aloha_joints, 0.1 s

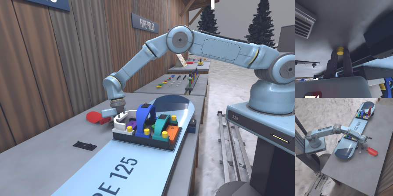R joints 19 66 -5 61 3 76 -151, 678 -176 19, -3 34 -94, -100 -10 -1, 15. Torso joints 568. Base. Camera 715 425 325, -25 -92 -30, -96 28 -7
[0.330, 1.145, -0.086, 1.069, 0.060, 1.327, -2.642, 0.21, 0.568, 0.000, 0.000, 0.000]

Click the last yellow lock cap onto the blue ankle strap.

[0.330, 1.134, -0.086, 1.072, 0.054, 1.337, -2.642, 0.12, 0.568, 0.000, 0.000, 0.000]
